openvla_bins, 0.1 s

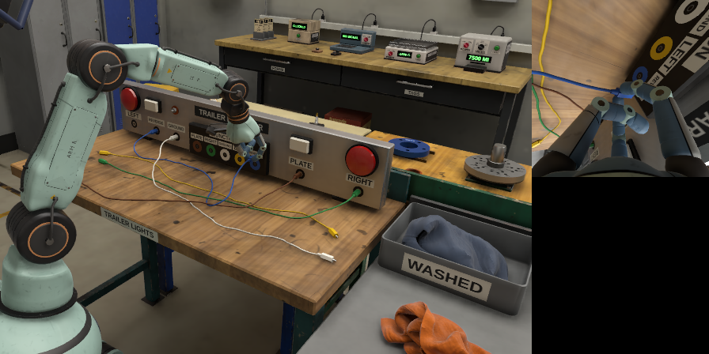R -46 -56 1390, 18 71 68, 54 -65 54, 18, tips 0 28 99, 11 2 143, -12 3 143. Base. Camera 1485, 4 -91 -42

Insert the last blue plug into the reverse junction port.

127 132 133 128 128 128 5 128 128 128 128 128 128 128 128 128 128 128 128
